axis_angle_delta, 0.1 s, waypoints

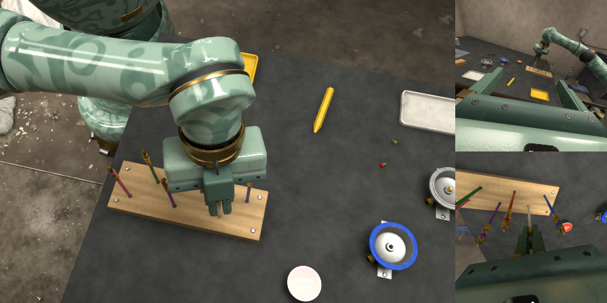R 736 -156 111, 24 -13 -96, 48 88 0, 7. L 455 259 240, 67 -74 -10, -74 -67 6, 110. Camera 860 -239 627, -32 24 -92, 60 80 0

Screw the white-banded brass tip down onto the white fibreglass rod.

right position: -0.2 -0.2 0.0; rotation: 0.01 0.00 -1.00 30.0; gripper: 0.5
left position: -0.1 0.0 0.1; rotation: -0.10 -0.34 -0.93 0.6
